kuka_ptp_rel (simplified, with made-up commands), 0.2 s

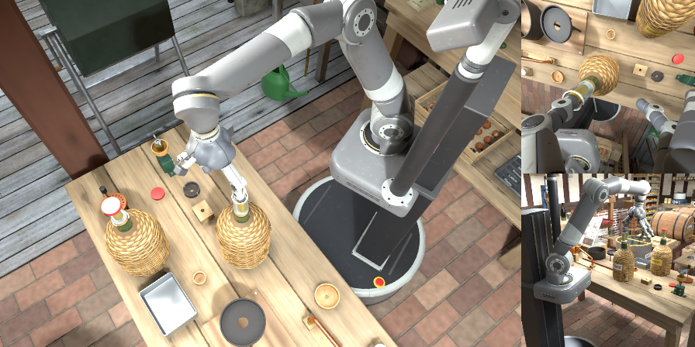R joints -22 25 51 80 -44 103 50, 311 481 352, -14 2 -99, 98 -17 -14, 102, tips 0 -65 176, 30 124 157, 0 61 178, -30 122 159. Torso joints 642. Base. Camera -60 836 1249, 29 -41 -86, -82 -57 0

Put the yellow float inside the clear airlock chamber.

PTP_REL {A1 -0.11, A2 0.09, A3 -0.05, A4 -0.17, A5 -0.11, A6 0.12, A7 -0.03}
GRIP(99.0)
SET_thumb({thumb_x 0.0, thumb_y 1.1, thumb_z -0.6})
